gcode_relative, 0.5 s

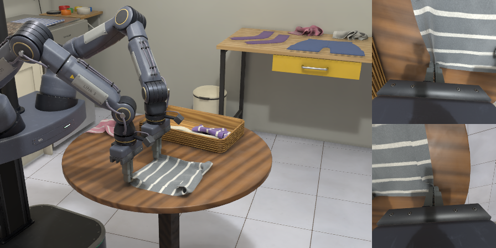R 556 -109 28, 0 0 -100, 0 -100 0, 2. L 552 75 25, 0 0 -100, -5 -100 0, 2. Camera 1275 -1134 731, -42 82 -39, 89 45 0

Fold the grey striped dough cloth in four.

T1 G91 G1 X-5.8 Y-0.1 Z26.9 A0.0 B0.0 C0.0 S0.0
T2 G91 G1 X-0.7 Y2.7 Z30.6 A-0.1 B0.1 C2.3 S0.0
